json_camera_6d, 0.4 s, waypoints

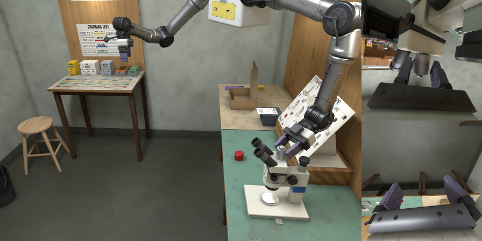R -304 -351 1433, 2 88 48, -3 -48 88, 94. L 368 104 921, -74 67 -4, 43 43 -80, 43. Base. Camera 1587, -3 -87 -49
{"right": {"position": [-0.304, -0.351, 1.433], "rotation": [-1.000, 0.028, -0.013, -0.025, -0.479, 0.878], "gripper": 0.094}, "left": {"position": [0.368, 0.104, 0.921], "rotation": [0.517, 0.606, 0.604, 0.431, 0.425, -0.796], "gripper": 0.043}, "base": [0.000, 0.000, 0.000]}

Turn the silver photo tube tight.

{"right": {"position": [-0.303, -0.351, 1.432], "rotation": [-1.000, 0.028, -0.013, -0.025, -0.478, 0.878], "gripper": 0.094}, "left": {"position": [0.414, 0.003, 0.887], "rotation": [0.587, 0.326, 0.741, 0.653, 0.349, -0.672], "gripper": 0.043}, "base": [0.000, 0.000, 0.000]}
